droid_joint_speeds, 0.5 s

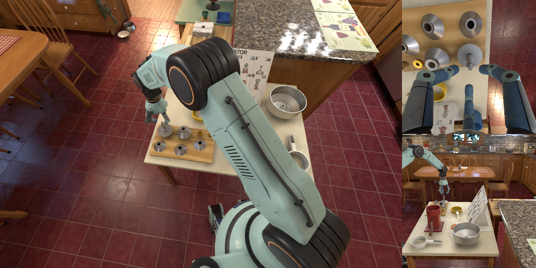R joints -32 49 76 -5 49 -3, 499 323 140, 0 0 -100, 79 61 0, 45, tips 0 -30 147, 26 15 147, -26 15 147. Torso joints 283. Base. Camera 36 200 795, 47 -7 -88, -15 -99 0

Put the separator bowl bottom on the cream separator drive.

[-0.01, 0.16, -0.02, -0.01, -0.13, 0.02, 0.84, 0.000, 0.016, 0.000, -0.015, -0.009, 0.000, 0.015, -0.009, 0.000, 0.000, 0.000, 0.000, 0.000]
